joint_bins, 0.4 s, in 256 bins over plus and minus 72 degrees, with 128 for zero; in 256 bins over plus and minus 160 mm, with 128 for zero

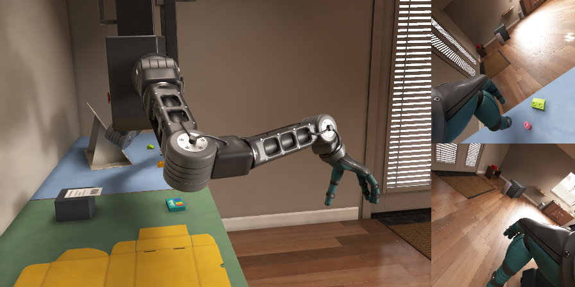R joints 0 65 -6 114 48 -61 28, 505 -408 926, 0 0 -100, 100 0 0, 96, tips 15 -12 123, 21 106 124, 4 106 125, -13 107 122. L joints -26 21 65 106 63 -85 -50, 231 636 874, 0 1 -100, -100 7 1, 19, tips 15 -23 124, 15 -70 125, 6 -43 74, -10 -40 66. Torso joints 455. Base. Camera -44 -1340 1334, 20 95 -23, 98 -21 -3

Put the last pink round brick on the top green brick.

127 129 129 128 128 128 128 255 128 128 128 128 128 128 128 128 128 128 128 128 128 127 128 128 128 128 128 49 128 128 128 128 128 128 128 128 128 128 128 128 128 127 106 132
